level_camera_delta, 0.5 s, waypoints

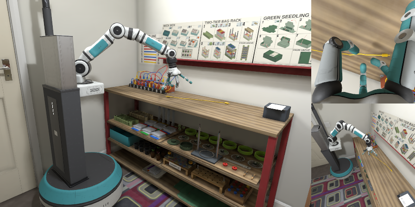R 161 282 1505, 20 98 0, -21 5 98, 40, tips 0 -28 133, 113 -37 129, 17 23 133, -16 23 133, -113 -37 129. Base. Camera 1173, 1 27 96, 100 -2 0

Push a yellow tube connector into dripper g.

R465494538489430509501t500500500i500500500m501501500r500500500l500500501 B500500500
